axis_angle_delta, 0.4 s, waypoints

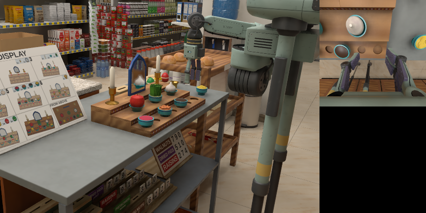R 528 -203 121, 0 1 -100, 0 -100 -1, 70. Base. Camera -79 1165 475, 46 -83 -31, -87 -50 5

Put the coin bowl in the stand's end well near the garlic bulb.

position: 2.0 -16.3 -2.7; rotation: -0.95 -0.28 -0.15 0.4
